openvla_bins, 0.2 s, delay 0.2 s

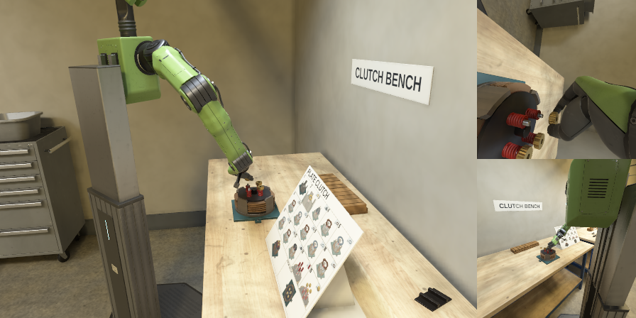R 36 75 1383, 57 39 72, -72 -19 67, 10, tips 14 30 125, 16 66 126, 6 44 66, -10 42 59. Base. Camera 646, -5 -95 -32

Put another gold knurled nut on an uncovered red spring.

127 131 128 125 131 132 1 128 128 128 128 128 128 128 128 128 128 128 128 128 128 128
